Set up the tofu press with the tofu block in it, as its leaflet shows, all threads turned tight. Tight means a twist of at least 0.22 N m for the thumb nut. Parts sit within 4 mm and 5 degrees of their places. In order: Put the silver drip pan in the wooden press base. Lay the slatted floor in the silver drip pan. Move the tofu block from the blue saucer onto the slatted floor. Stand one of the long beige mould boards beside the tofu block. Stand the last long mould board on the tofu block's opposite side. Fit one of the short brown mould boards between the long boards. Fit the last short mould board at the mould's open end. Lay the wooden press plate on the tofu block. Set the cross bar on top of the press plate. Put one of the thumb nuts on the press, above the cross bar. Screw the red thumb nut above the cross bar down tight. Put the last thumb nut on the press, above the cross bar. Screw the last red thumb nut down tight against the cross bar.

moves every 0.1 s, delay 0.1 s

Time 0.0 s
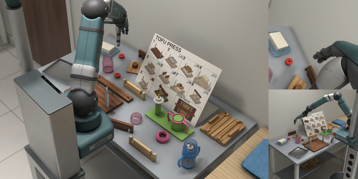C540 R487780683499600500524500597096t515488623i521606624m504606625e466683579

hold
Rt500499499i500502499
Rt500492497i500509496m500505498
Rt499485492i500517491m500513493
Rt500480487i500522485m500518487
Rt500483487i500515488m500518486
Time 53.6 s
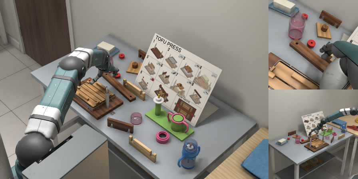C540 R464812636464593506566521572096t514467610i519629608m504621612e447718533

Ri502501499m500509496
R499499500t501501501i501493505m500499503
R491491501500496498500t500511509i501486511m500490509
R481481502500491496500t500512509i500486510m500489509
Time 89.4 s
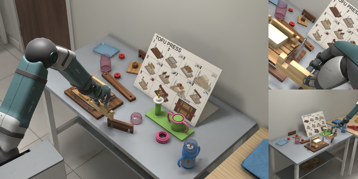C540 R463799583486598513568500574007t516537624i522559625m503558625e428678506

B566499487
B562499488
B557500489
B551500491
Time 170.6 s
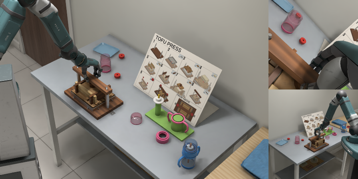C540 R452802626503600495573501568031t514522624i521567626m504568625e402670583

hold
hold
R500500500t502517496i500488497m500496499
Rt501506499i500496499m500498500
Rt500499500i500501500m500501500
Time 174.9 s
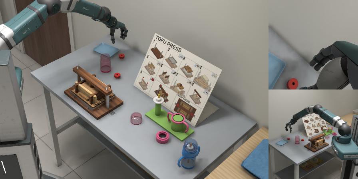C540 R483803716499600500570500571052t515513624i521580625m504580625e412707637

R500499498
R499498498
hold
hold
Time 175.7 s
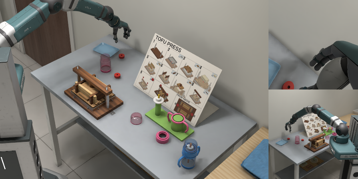C540 R485802716499600500571500570052t515513624i521580625m504580625e412707638

hold
hold
R500511500
R500524500
R501535499
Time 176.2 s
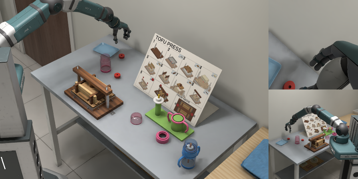C540 R485807716499600500571500571052t515513624i521580625m504580625e413711639

R501538499
R500532499
R500523499
R500511500
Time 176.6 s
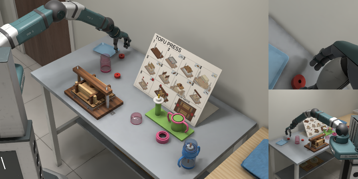C540 R485821716499600500571500570052t515513624i521580625m504580625e415720640

R500504500
hold
hold
R500505499
R500512499
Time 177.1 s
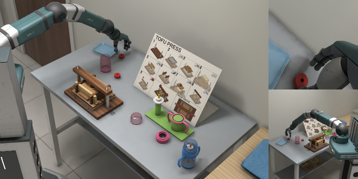C540 R485822716500600500571500570052t515513624i521580625m504580625e415722640

R500516500
R500516500t500505500i500495500m500495500
R500514500
R500512500t500505500m500495500
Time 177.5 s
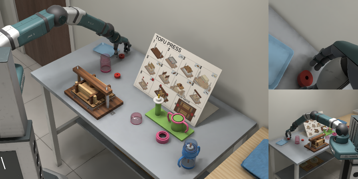C540 R485828716499600500571501570048t515515624i521578625m504578625e416727641

R500507500t500504500i500496500m500495500
R500502500t500504500i500496500m500495500
Rt500504500i500496500m500495500
Rt500504500i500496500m500495500
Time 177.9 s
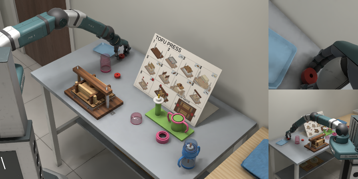C540 R485831716499600500571500570036t515521624i521572625m504571625e416729641

Rt500504500i500496500m500495500
Rt500504500i500496500m500495500
Rt500501500i500496500m500495500
Rt500502499i501500500m500499499
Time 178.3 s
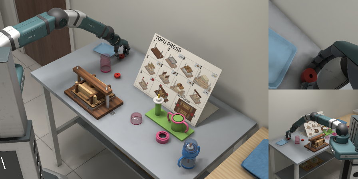C540 R485831716500600500571500570029t515523625i521568625m504567626e416729641

R500498500t500508498i500498499m500498498
R497485498t501514497i500495498m500498498
R493471495t501514497i499493498m500496498
R485461488m500495499
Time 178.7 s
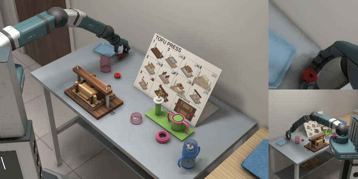C540 R484827715500600500571500570027t515525624i521568625m504567625e415721640

R478456483t501511498
R475454481
R474454480499499500500
R474454480
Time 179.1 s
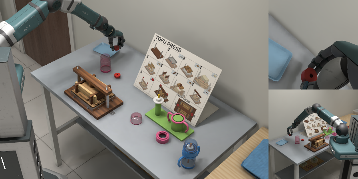C540 R475808708500600501571499571027t516525624i521568625m504566625e409696635

R473456479
R469465475499499501500
R464477471
R460490467
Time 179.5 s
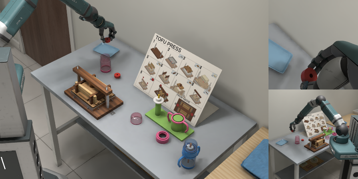C540 R463791698500600501570500572027t516525624i521568625m504566625e399677626

R460498466t500512497
R467502471499499501500
R476502480
R487501490
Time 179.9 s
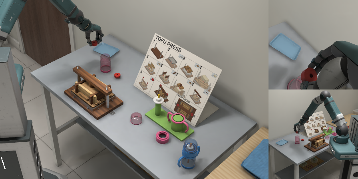C540 R447790683500600500569500573027t516525624i521568625m504566625e392669620

R496500497500500500500
hold
hold
B499500499
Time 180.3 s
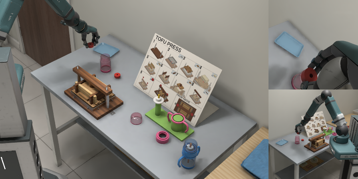C540 R446790683500600500569500573027t516525624i521568625m504566625e392668619

B492500494
B480500485
B466501470
R501499497 B454502455
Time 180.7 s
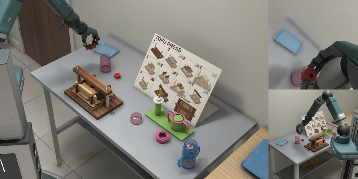C540 R449790673500600500570500571027t516525624i521568625m504566625e394668610

R501500498 B445504448
B440504446
Rt499511497 B439504449
R499499500 B443504453
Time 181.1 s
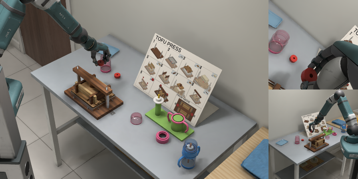C540 R465790634500600500580500560027t515525624i521568625m504566625e401668580

B451504458
B461503467
B473503480
B488502492
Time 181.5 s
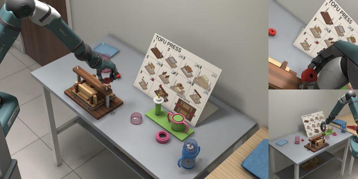C540 R473790603500600501586500552027t514525624i521568625m504566625e404668558

R500501502
R500501503
hold
hold
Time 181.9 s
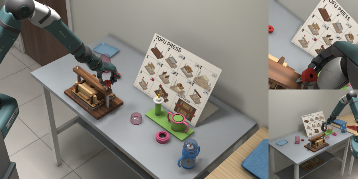C540 R472790605500600500585500552027t514525624i521568625m504566625e404668558

hold
hold
hold
hold
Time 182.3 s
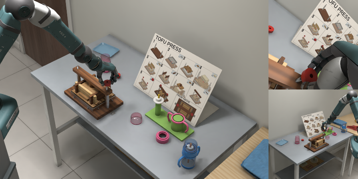C540 R472790605500600500585500552027t514525624i521568625m504566625e404668558

R498505502 B500500500
R497511504501500500500
R497512503
R499510501
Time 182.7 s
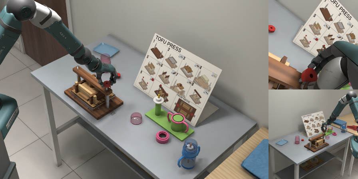C540 R472794606500600501585500552027t514525624i521568625m504566625e405670559

hold
R500501500
hold
Rt501512498
R500501500
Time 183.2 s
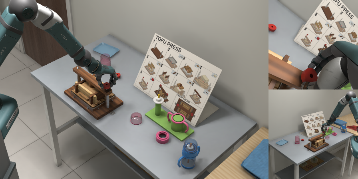C540 R471795606500600501585500552027t515525624i521568625m504566625e406671560

R500503500
R500505500
R500504500
hold
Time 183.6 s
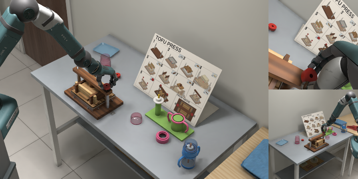C540 R471797606500600501585500552027t515525624i521568625m504566625e407672560

hold
Rt501506499i500496500m500497499
R500500500t500499500i500499500m500499500
Rt500498500i500502500m500502500
R500500500t500496500i500504500m500504500
Rt500490500i500511500m500512500
Rt500486500i500515500m500516500
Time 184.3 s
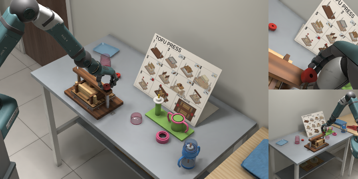C540 R471797606500600501585500552037t515520625i521573625m504572626e407672560

Rt500489500i500510500m500512500
Rt500495500
hold
R504500505500499500500
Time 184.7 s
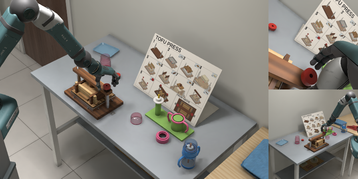C540 R471797606500600501585500552058t515510625i521583625m504583626e407672560

R513501515
R517501521500498500500
R514501517
R512499511
